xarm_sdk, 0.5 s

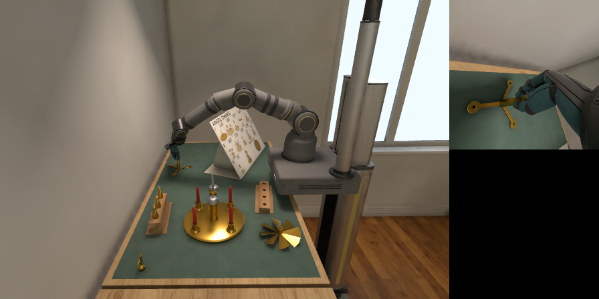R 617 -141 866, -14 -10 -99, 59 -81 0, 6, tips 13 28 104, 20 45 105, 6 47 105. Base. Camera 364 1015 1414, 1 -92 -40, -100 -1 -1
arm.set_servo_cartesian([616.5, -141.4, 865.7, -180.0, 9.8, 35.9])
arm.set_gripper_position(59)
arm.move_thumb(12.8, 27.6, 104.4)
arm.move_index(20.2, 44.9, 105.1)
arm.move_middle(5.6, 46.8, 105.4)
base.move(0.0, 0.0, 0.0)

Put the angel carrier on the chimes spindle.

arm.set_servo_cartesian([612.1, -132.5, 922.1, -180.0, 9.9, 39.2])
arm.set_gripper_position(0)
arm.move_thumb(13.8, 38.1, 100.9)
arm.move_index(19.3, 40.0, 103.6)
arm.move_middle(4.9, 42.7, 103.0)
base.move(-0.1, 0.1, 0.0)
